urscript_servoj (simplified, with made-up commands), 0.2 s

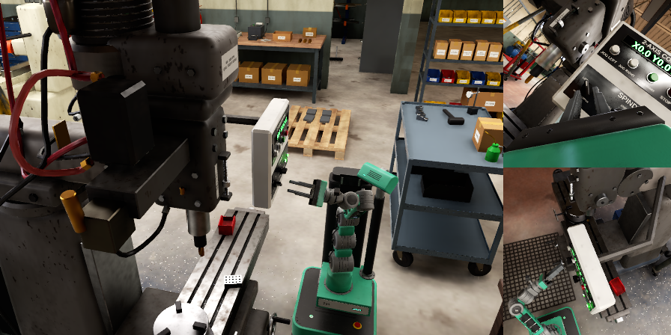R joints -19 0 -7 55 79 -14 -100, 369 -237 411, 28 -91 31, -61 8 79, 27. Torso joints 22. Camera 1827 -1 1321, -84 -24 -49, -26 96 -2
servoj([-0.3237, 0.0077, -0.1280, 0.9602, 1.3713, -0.2517, -1.7387])
rq_move(193)
set_torso([0.022])

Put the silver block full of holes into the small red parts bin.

sync()
